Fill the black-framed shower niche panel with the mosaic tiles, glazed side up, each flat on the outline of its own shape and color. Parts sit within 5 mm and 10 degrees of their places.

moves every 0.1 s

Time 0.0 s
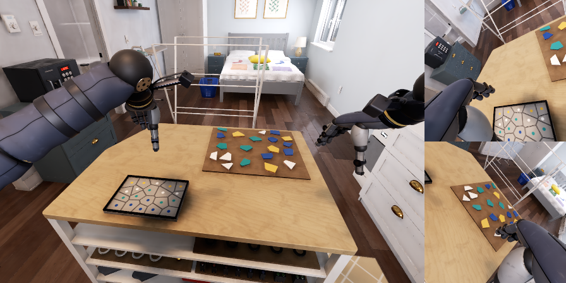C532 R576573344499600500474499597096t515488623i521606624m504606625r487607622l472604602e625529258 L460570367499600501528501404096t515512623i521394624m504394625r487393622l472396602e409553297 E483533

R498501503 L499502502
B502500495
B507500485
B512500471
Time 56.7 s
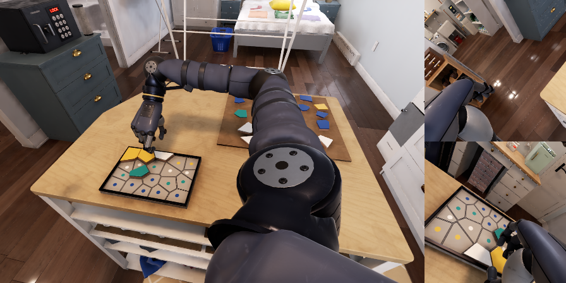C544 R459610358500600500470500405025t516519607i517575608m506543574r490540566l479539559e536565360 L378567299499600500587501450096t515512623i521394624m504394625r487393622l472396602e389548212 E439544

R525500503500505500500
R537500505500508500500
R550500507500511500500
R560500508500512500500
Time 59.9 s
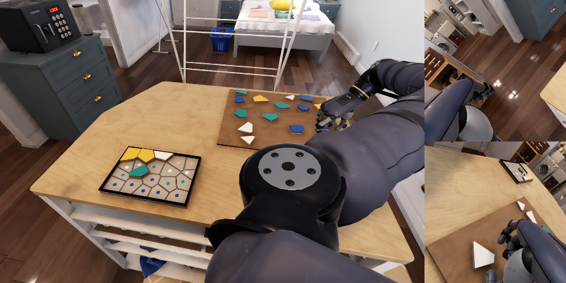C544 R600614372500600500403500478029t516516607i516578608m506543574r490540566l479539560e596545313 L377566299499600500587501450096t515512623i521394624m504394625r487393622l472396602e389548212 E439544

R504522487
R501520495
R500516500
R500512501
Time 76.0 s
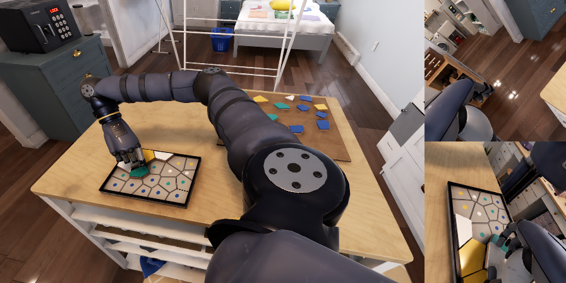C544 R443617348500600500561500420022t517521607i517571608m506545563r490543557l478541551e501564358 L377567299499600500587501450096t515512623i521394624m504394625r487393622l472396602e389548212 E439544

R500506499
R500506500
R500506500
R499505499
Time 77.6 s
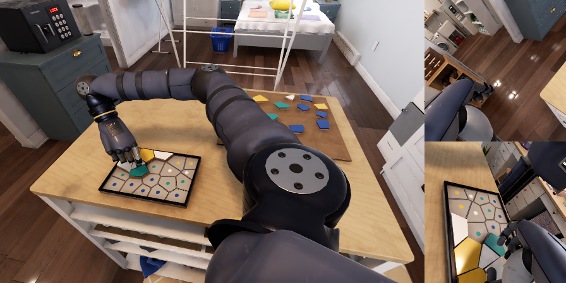C544 R440612347500600500560500420025t517519607i517575608m506544567r490541560l478541552e499561358 L377566299499600500587501450096t515512623i521394624m504394625r487393622l472396602e389548212 E439544

R490484494m500499507r500500504l501499503e492484498
Rm500500505r500500503l501498504
Rm500500504l501499503
Rr500500502
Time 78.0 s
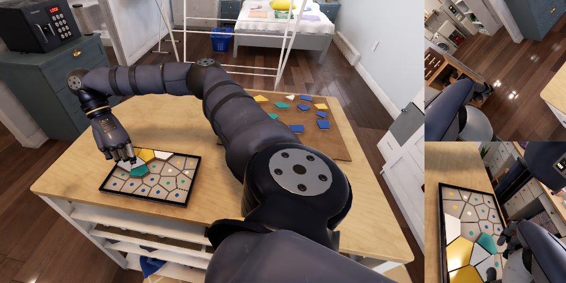C544 R439610346500600500560500420024t517519607i517575608m506543573r490541563l479539558e497558358 L377566299499600500587501450096t515512623i521394624m504394625r487393622l472396602e389548212 E439544

Rm500500501r500500502l500500502
R500501499
R502501501500502500500t499495502i499505502r500499501l500500501
R507501505500505500500r500499501
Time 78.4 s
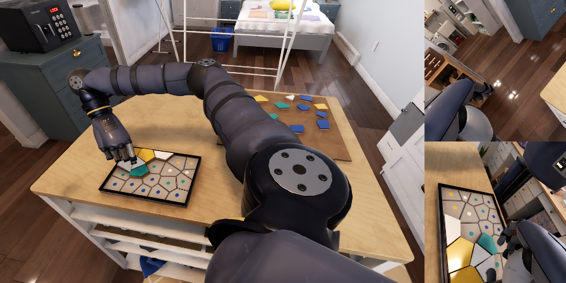C544 R440610346500600500558500419028t516517608i516578609m506543574r490541565l478539559e498558358 L377566299499600500587501450096t515512623i521394624m504394625r487393622l472396602e389548212 E439544

R516501512500510500500i499504501
R525500519500517500500
R535500527500525500500
R545500534499531500500
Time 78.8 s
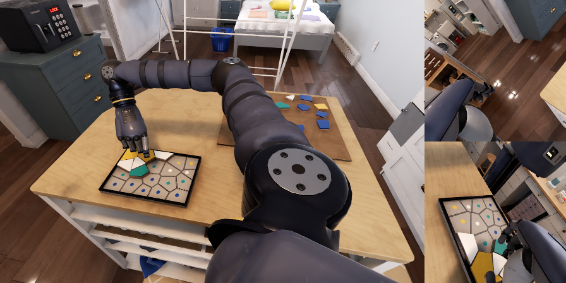C544 R452610356500600500532500405032t516514609i516580609m506543574r490541566l478539559e512559361 L377566299499600500587501450096t515512623i521394624m504394625r487393622l472396602e389548212 E439544

R550500538499534500500e565494503
R551500539500535500500
R551500539500535500500
R551501539500536500500
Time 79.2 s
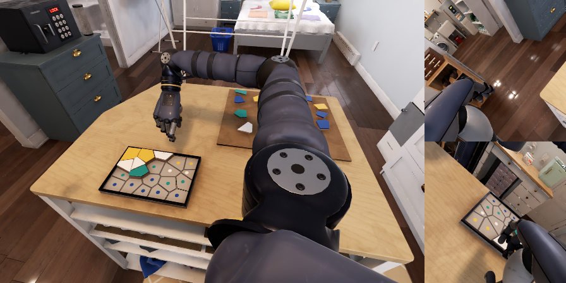C544 R474610372500600500480500402032t516514609i516580609m506543574r490541566l478539559e539557359 L377566299499600500587501450096t515512623i521394624m504394625r487393622l472396602e389548212 E439544

R550501539500536500500
R550500539500535500500
R551500539500535500500
R551500539501535500500
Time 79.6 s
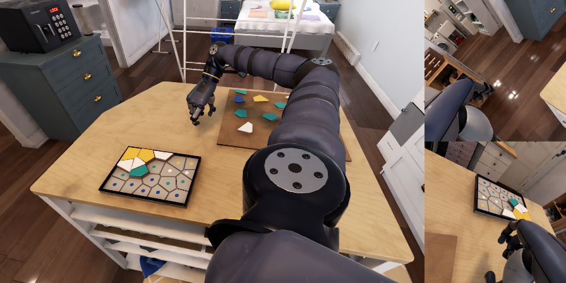C544 R497609389499600499432499427032t516514609i516580609m506543574r490541566l478539559e559556352 L377566299499600500587501450096t515512623i521394624m504394625r487393622l472396602e389548212 E439544

R550501539501535499500
R550501539500535499500
R549502538500534500500e521500487
R547503537501533500500e518500488
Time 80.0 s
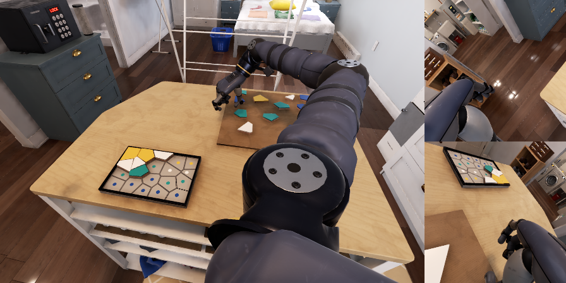C544 R519609405500600499405500470032t516514609i516580609m506543574r490541566l478539559e570554346 L377566299499600500587501450096t515512623i521394624m504394625r487393622l472396602e389548212 E439544

R541503532501529500500e513500491
R533503525500523500500e508500494
R522504517500515499500
R511505509501508499500
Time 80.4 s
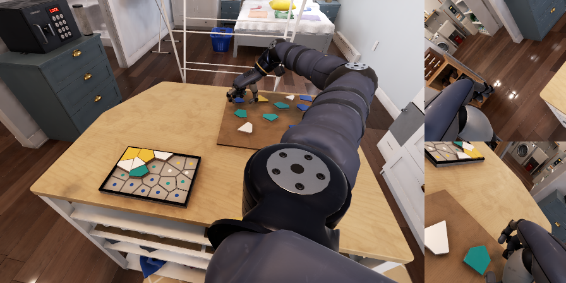C544 R531610415500600499400500500032t516514609i516580609m506543574r490541566l478539559e573555343 L377566299499600500587501450096t515512623i521394624m504394625r487393622l472396602e389548212 E439544

R504505504501504499500
hold
R501501500
hold
hold
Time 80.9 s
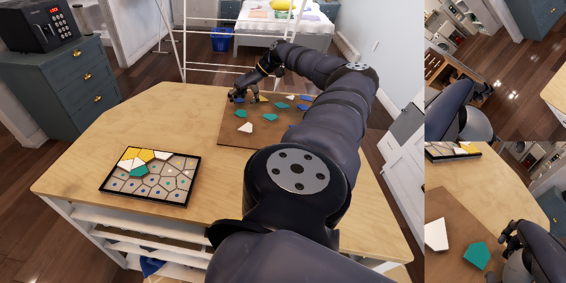C544 R532611415500600500400500502032t516514609i516580609m506543574r490541566l478539559e574555343 L377566299499600500587501450096t515512623i521394624m504394625r487393622l472396602e389548212 E439544

R495510490
R491519483
R493521487
R497519495
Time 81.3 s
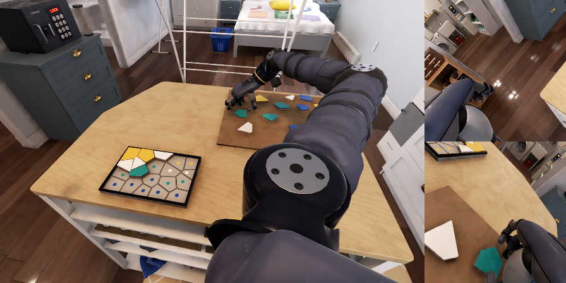C544 R530618411501600500400501502032t516514609i516580609m506543574r490541566l478539559e576555341 L377566299499600500587501450096t515512623i521394624m504394625r487393622l472396602e389548212 E439544

R500515499
R500511500
R500506500
hold
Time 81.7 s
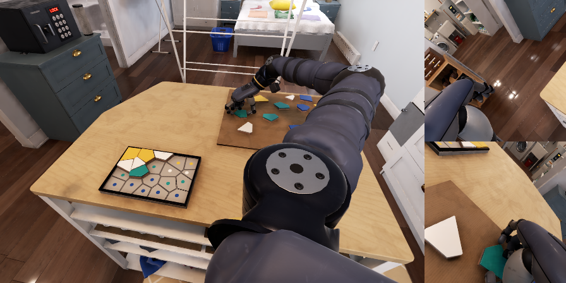C544 R530622410500600500400500502032t516514609i516580609m506543574r490541566l478539559e576555341 L377566299499600500587501450096t515512623i521394624m504394625r487393622l472396602e389548212 E439544

hold
Rt500503497i500496498
Rt501505497i501495498
hold
Rt500500501i500499500
Rt499502501i500497500m500500498r500500498l501501499
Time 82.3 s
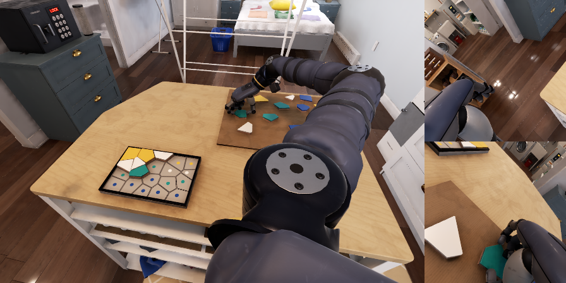C544 R530621410500600500400500502028t517517607i516577608m506543574r490541566l478539559e576555341 L377566299499600500587501450096t515512623i521394624m504394625r487393622l472396602e389548212 E439544

Rm500500497r500500497l501501498
Rt500505498i501495498m500500497l501500497
Rm500500497r500500497l500500498
Rt500506498i501494498m500500497l500500498
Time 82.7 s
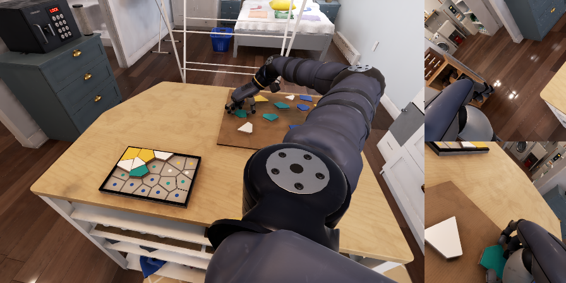C544 R530621410500600500400500502027t516517607i516577608m506543570r490540562l479539556e576555341 L377566299499600500587501450096t515512623i521394624m504394625r487393622l472396602e389548212 E439544

Rm500500497r500501498l500501498
Rt500506498i501492498m500500497r500501498l500501498
hold
Rt500508498i501491498m500501498r500501497l500501498
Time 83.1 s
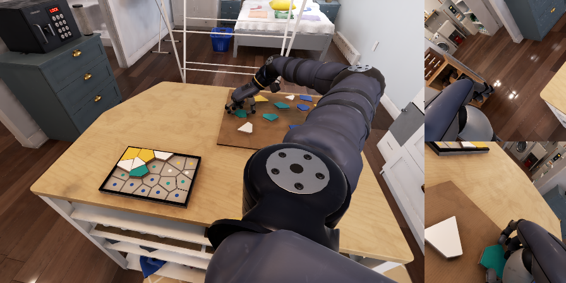C544 R530621410500600500400500502027t517518607i516577608m506543566r490541560l478541554e576555341 L377566299499600500587501450096t515512623i521394624m504394625r487393622l472396602e389548212 E439544

R500498500
R500491500i501490498m500501498r500501497l500501498
R498486498
R494485494
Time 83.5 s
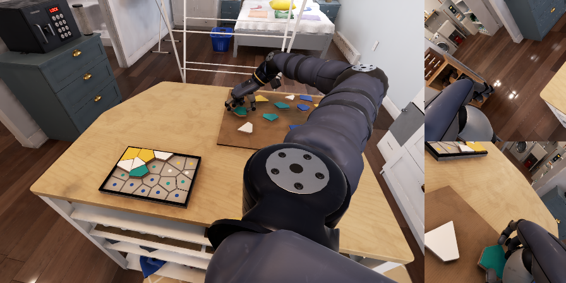C544 R529617410500600500400500502028t517518607i516577608m506545564r490542557l478542552e577555340 L377566299499600500587501450096t515512623i521394624m504394625r487393622l472396602e389548212 E439544

R487487487500501500500m500500498l500500499
R478490479
R469493471500502500500
R461496463500503500500
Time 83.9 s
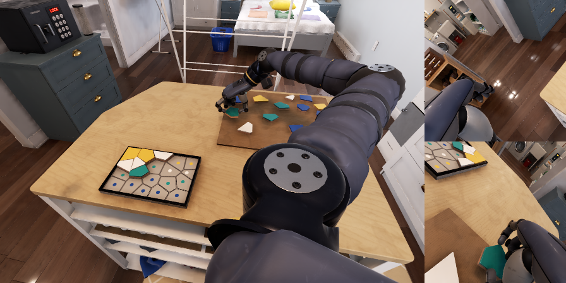C544 R518613400501600500400501505028t517518607i516577608m506545563r490542556l478542551e581553336 L377566299499600500587501450096t515512623i521394624m504394625r487393622l472396602e389548212 E439544

R456498459500503501500
R455500457500503501500
R455501457500503500500
R455501457499503500500
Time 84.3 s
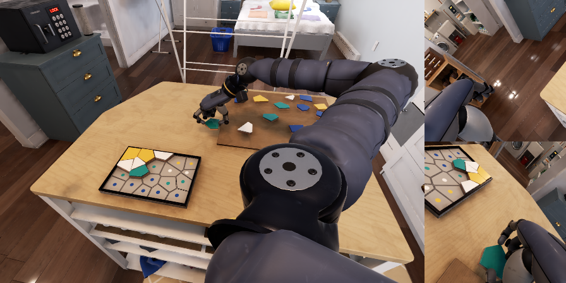C544 R498612382501600500400501509028t517518607i516577608m506545563r490542556l478542551e583550334 L377566299499600500587501450096t515512623i521394624m504394625r487393622l472396602e389548212 E439544

R454501458499503501500e492499508
R455501458500503501500e490502510
R455501457500503500500
R455501457500503500500
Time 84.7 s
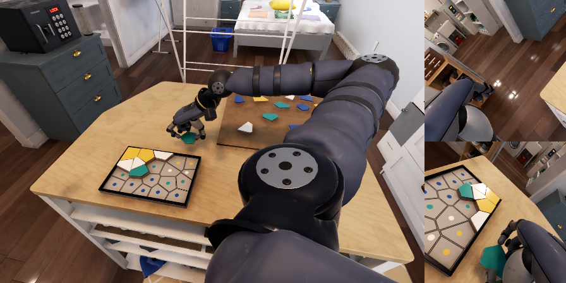C544 R478612364501600500401500513028t517518607i516577608m506545563r490542556l478542551e578549339 L377566299499600500587501450096t515512623i521394624m504394625r487393622l472396602e389548212 E439544

R456501459500503501500
R458502461500503501500
R463503465499503500500
R470503472
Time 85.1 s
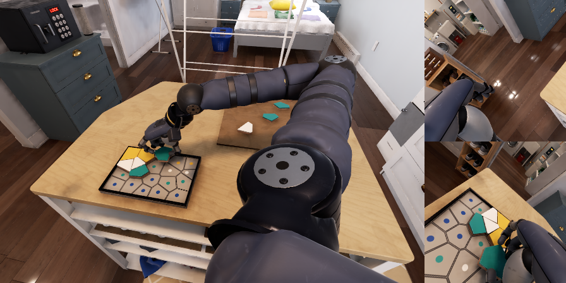C544 R461613348500600500401500517028t517518607i516577608m506545563r490542556l478542551e565554349 L377566299499600500587501450096t515512623i521394624m504394625r487393622l472396602e389548212 E439544

R480504481
R489504490
R496505495500501500500
R499507498
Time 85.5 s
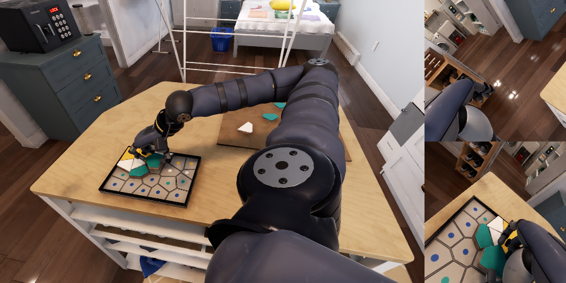C544 R456614344500600500402500518028t517518607i516577608m506545563r490542556l478542551e559556352 L377566299499600500587501450096t515512623i521394624m504394625r487393622l472396602e389548212 E439544

R500507499
R500504500
hold
hold
R501503499500499500500
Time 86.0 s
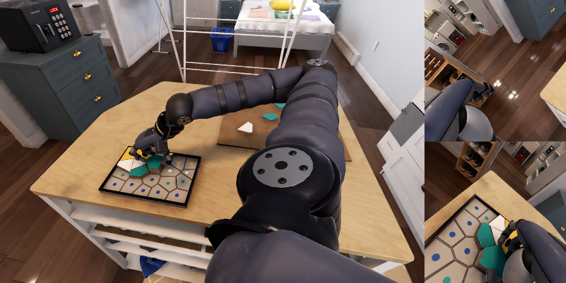C544 R456616344500600500402500518028t517518607i516577608m506545563r490542556l478542551e559557353 L377566299499600500587501450096t515512623i521394624m504394625r487393622l472396602e389548212 E439544

R501505499
R500506500500499500500
R499506500
R499505500
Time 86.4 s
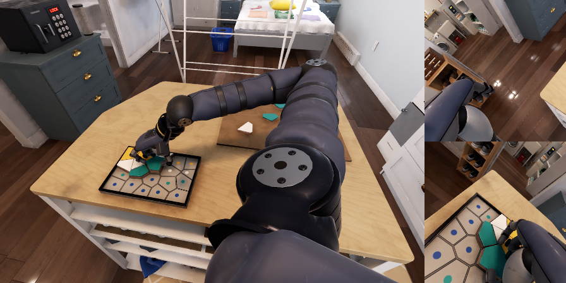C544 R456618344500600500401500517028t517518607i516577608m506545563r490542556l478542551e558557353 L377566299499600500587501450096t515512623i521394624m504394625r487393622l472396602e389548212 E439544

R499505500
R499505501
R499504501t499506499i501493498
Rt500502499i501497499
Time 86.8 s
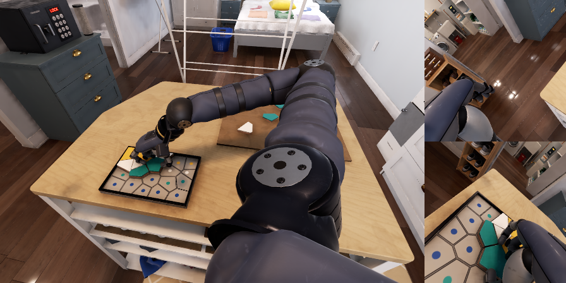C544 R456619345500600500401500516028t516517607i516577608m506545563r490542556l478542551e558557353 L377566299499600500587501450096t515512623i521394624m504394625r487393622l472396602e389548212 E439544

Rt500499500i500501501
R500502500t500498500i499503504
Rt500497501i499503505
Rt500498501
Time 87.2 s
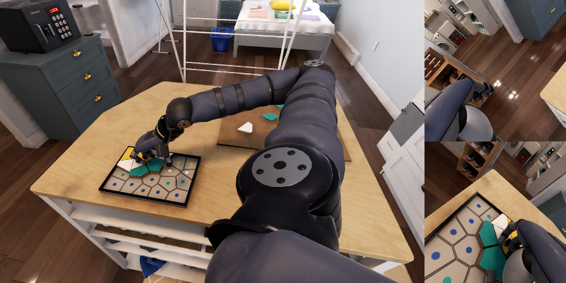C544 R456619345500600500401500516030t516515608i516577610m506545563r490542556l478542551e558557353 L377566299499600500587501450096t515512623i521394624m504394625r487393622l472396602e389548212 E439544

R500502500
R500498501i499505503
R500491502
R504482509t500499501m500500501
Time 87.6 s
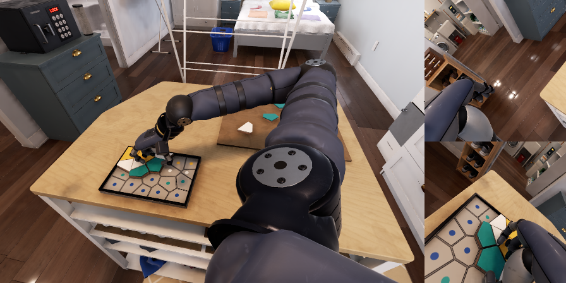C544 R456616345500600500401500517033t516514608i515581614m506545563r490542556l478542551e559557353 L377566299499600500587501450096t515512623i521394624m504394625r487393622l472396602e389548212 E439544

R508477514t499498502i500499497m500499505r500499504l500499501
R507485511m500499506l501498505
R503495504m500500506r500497504l501499504
R500501501m500500506r500499505l501498504
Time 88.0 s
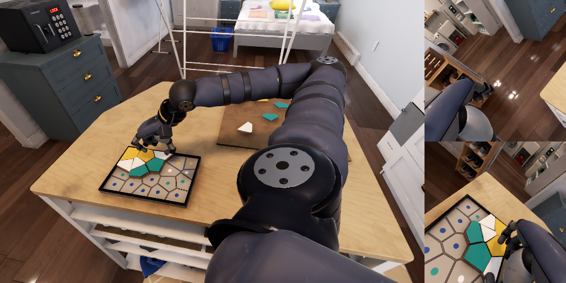C544 R458610349500600500401500516034t515513610i515580611m506544569r490541560l478540555e562555351 L377566299499600500587501450096t515512623i521394624m504394625r487393622l472396602e389548212 E439544

Rt500501500m500500505l500499504
Rr500501503l500499504
Rm500500502r500500502l500500502
R503501501r500500502
